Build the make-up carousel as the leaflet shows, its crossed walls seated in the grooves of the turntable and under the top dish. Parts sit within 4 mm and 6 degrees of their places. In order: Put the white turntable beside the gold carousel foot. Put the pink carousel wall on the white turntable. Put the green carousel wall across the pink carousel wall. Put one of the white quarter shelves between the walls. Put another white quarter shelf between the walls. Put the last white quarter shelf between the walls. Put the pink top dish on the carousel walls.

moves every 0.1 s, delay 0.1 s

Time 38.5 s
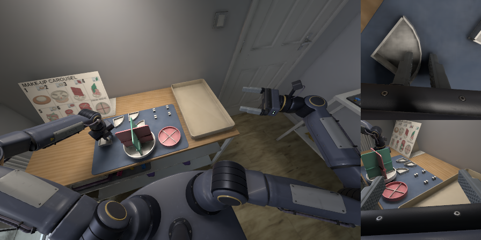C554 R566592348408514536536494593110e619595249 L388668341489599508560500580024e379569272

hold
L500499500500500500476
hold
hold
hold
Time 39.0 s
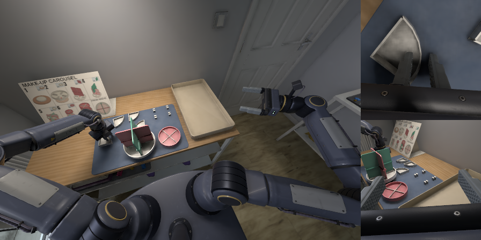C554 R566592348408514536536494593110e619595249 L388668341489599508560501580011e379569272

hold
hold
hold
hold
L501492499
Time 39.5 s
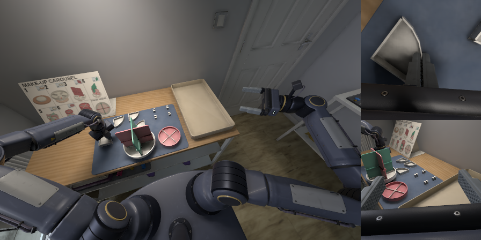C554 R566592348408514536536494593110e619595249 L388668341489599508560501580001e379569272

L504484501
L514477509
L526473518
L534471524
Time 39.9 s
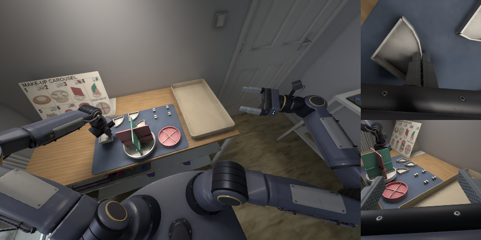C554 R566592348408514536536494593110e619595249 L394660345489599508560500580001e382566273

L538471526
L540473526
L541475526
L544477525e520502526
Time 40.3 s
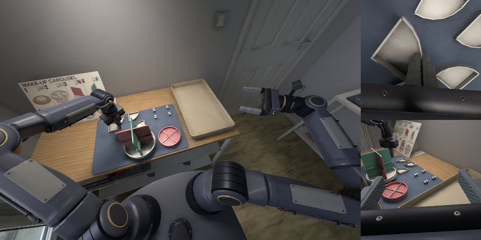C554 R566592348408514536536494593110e619595249 L412648357489599508560501580001e390565284

L545479522e522503526
L546482519501499500500e525502525
L548485516e527501524
L549488510e526501521
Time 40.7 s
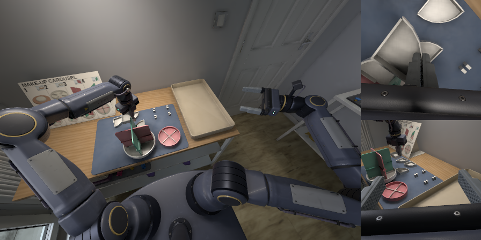C554 R566592348408514536536494593110e619595249 L432640366489599508559500581001e401565294

L549490502
L538494486500499500500
L527497472
L514500461
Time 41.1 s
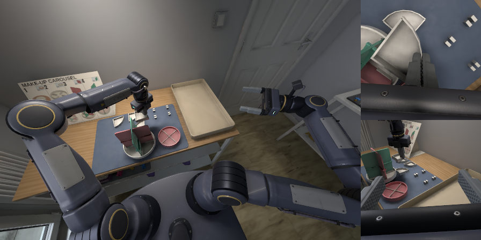C554 R566592348408514536536494593110e619595249 L449637361488599508558500581001e408562296

L507501456
L502501464
L500501477500499500500
L499500489
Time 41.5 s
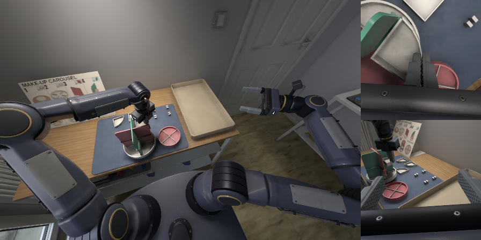C554 R566592348408513536536494593110e619595249 L451638347488599509558500582001e405556289

hold
hold
hold
hold
hold
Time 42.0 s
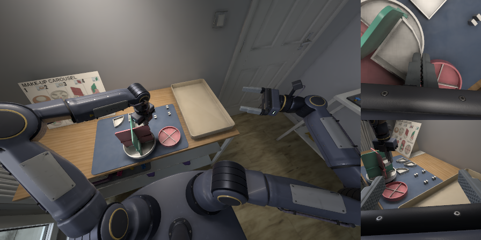C554 R566592348408514536536494593110e619595249 L451638346488599508557500582001e405556288

L499500498
hold
hold
L499499499
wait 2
L498500498500501499500
L498501497501502499500
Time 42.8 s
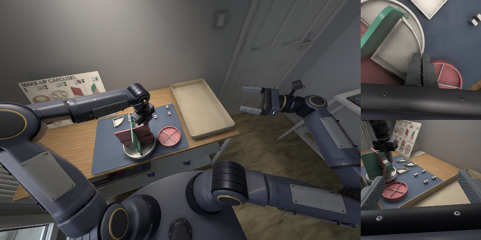C554 R566592348408514536536494593110e619595249 L451638346488599508558500582001e405556288

L498503496501502499500
L498505495
L498507497500501499500
L498507498
